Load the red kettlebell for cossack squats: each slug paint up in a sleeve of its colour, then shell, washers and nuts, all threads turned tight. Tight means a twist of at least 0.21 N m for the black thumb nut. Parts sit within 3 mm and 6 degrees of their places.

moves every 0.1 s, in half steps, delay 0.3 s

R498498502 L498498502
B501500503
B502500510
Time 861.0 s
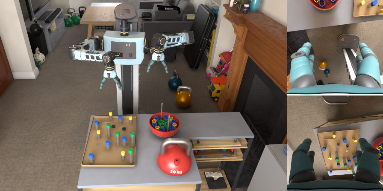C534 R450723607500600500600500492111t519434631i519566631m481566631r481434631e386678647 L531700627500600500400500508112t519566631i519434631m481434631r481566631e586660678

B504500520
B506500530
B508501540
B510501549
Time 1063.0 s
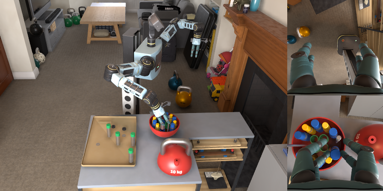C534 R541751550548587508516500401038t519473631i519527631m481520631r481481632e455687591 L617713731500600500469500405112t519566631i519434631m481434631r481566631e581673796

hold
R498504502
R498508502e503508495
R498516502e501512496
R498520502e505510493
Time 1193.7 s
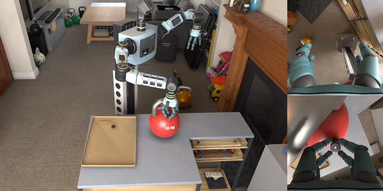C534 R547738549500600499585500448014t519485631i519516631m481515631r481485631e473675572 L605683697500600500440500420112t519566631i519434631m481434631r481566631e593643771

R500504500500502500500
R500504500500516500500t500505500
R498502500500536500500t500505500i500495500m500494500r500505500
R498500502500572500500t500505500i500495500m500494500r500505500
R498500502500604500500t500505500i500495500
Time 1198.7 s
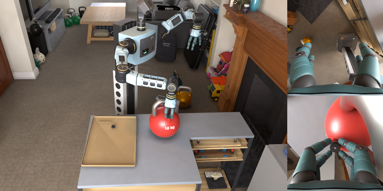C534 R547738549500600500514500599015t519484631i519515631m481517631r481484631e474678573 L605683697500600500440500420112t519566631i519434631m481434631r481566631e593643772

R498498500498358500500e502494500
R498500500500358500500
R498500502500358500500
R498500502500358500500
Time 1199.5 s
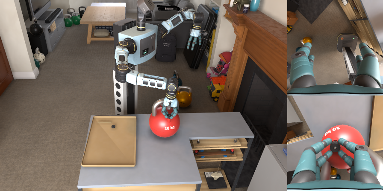C534 R547739549500600500401500513014t519485631i519515631m481515632r481485631e474677573 L605683697500600500440500420112t519566631i519434631m481434631r481566631e593643772

R498498502500358500500
R498498502500358500500
R498500502500358500500e500494500
R498500500500358500500
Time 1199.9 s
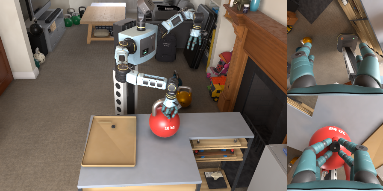C534 R547738549500600500428500431014t519485631i519515631m481515632r481485631e474677573 L605683697500600500440500420112t519566631i519434631m481434631r481566631e593643772

R498498500500356500500
R498498500500356500500
R498498500500356500500
R498498500500358500500
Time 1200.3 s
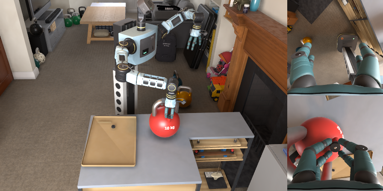C534 R547738549500600500488500401014t519485631i519515631m481515632r481485631e474676573 L605683697500600500440500420112t519566631i519434631m481434631r481566631e593643772

R498498502500366500500
R498500502500402500500
R498500502500444500500
hold
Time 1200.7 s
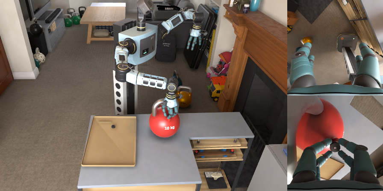C534 R547738549500600500569500428014t519485631i519515631m481515632r481485631e474676573 L605683697500600500440500420112t519566631i519434631m481434631r481566631e593643772

hold
hold
hold
R498500500t500506500i500494500m500494500r500505500
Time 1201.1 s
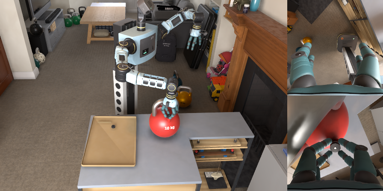C534 R547738549500600500585500447014t519485631i519515631m481515632r481485631e474676573 L605683697500600500440500420112t519566631i519434631m481434631r481566631e593643771

R498502500500502500500
R498504500500516500500t500506500m500494500r500505500
R498502502500536500500t500506500i500494500m500494500r500506500
R498500502500572500500t500506500i500494500m500494500r500505500
R498500502500604500500r500505500e506494499
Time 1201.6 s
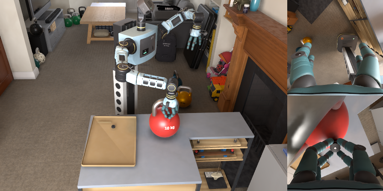C534 R547739549500600500585500447005t519490631i519511631m481511632r481488631e474676573 L605683697500600500440500420112t519566631i519434631m481434631r481566631e593643772

R498500500500628500500t500504498i500495498m500494498r500505498
R498500500500638500500t500508496i500489494m500488494r500510495
R498498500500642498500t500511494i500483491m500482490r500515492
R498498502500644498500i500483491r500515492
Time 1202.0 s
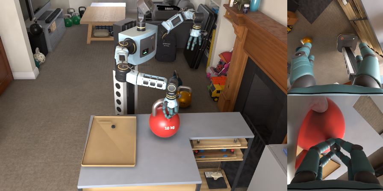C534 R547739549500600500557500418000t519494632i519507632m481508632r481493632e474676573 L605683697500600500440500420112t519566631i519434631m481434631r481566631e593643772

R498498502500644498500t499511494m500483491r500515492
R498498502500644500500
R498498502500644500500
R498496502500644500500
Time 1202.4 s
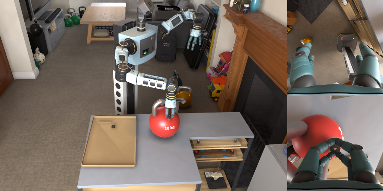C534 R547739549500600500473500404000t519495631i519506631m481506631r481494630e474676573 L605683697500600500440500420112t519566631i519434631m481434631r481566631e593644771

R498496502500642500500
R498498500500642500500
R498498502500642500500
R498496502500644500500
